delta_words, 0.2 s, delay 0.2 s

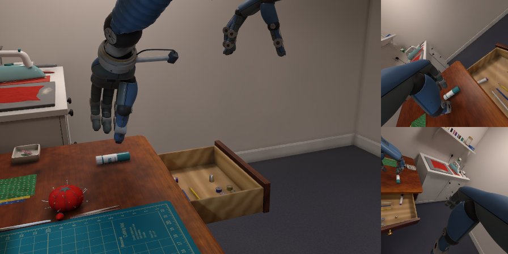R 209 159 1285, 0 100 0, -90 0 44, 154, tips 26 -17 196, 37 167 199, 7 168 200, -22 168 194. L -210 326 969, -15 99 -2, 33 3 -94, 51, tips 27 -38 197, 37 -113 199, 7 -116 199, -22 -120 194. Camera 551, -1 32 95, 100 3 0

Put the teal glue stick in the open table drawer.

R right 1 up 1 tipaway 0 L left 3 down 10 away 7 tipaway 1 tipleft 1 open 11t499507501i500495500m500497501r500500500
